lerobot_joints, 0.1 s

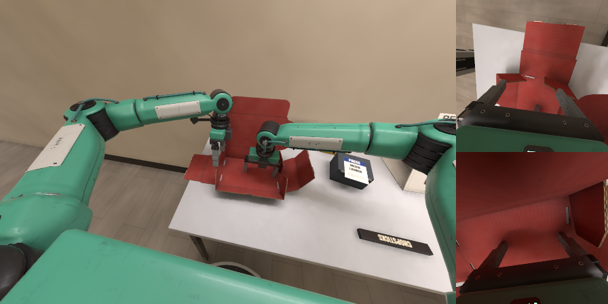R joints 92 21 -107 98 -90 74 -104, 550 -34 15, 0 0 -100, 2 -100 0, 109. L joints 87 35 -87 100 102 -98 157, 529 138 103, -27 -1 -96, 96 2 -27, 108. Torso joints 514. Base. Camera 130 17 547, 68 15 -72, 21 -98 0
{"right_j1.pos": 92.4, "right_j2.pos": 21.2, "right_j3.pos": -106.5, "right_j4.pos": 98.5, "right_j5.pos": -90.1, "right_j6.pos": 74.1, "right_j7.pos": -103.8, "right_grip.pos": 100, "left_j1.pos": 86.9, "left_j2.pos": 35.2, "left_j3.pos": -87.4, "left_j4.pos": 99.8, "left_j5.pos": 102.1, "left_j6.pos": -97.6, "left_j7.pos": 157.1, "left_grip.pos": 98, "t1.pos": 514.1, "forward.pos": 0.0, "left.pos": 0.0, "turn_left.pos": 0.0}

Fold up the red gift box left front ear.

{"right_j1.pos": 91.0, "right_j2.pos": 21.3, "right_j3.pos": -107.2, "right_j4.pos": 97.9, "right_j5.pos": -91.1, "right_j6.pos": 72.6, "right_j7.pos": -103.9, "right_grip.pos": 100, "left_j1.pos": 86.2, "left_j2.pos": 36.3, "left_j3.pos": -87.3, "left_j4.pos": 103.0, "left_j5.pos": 102.5, "left_j6.pos": -96.7, "left_j7.pos": 160.1, "left_grip.pos": 98, "t1.pos": 512.8, "forward.pos": 0.2, "left.pos": -0.1, "turn_left.pos": 0.0}
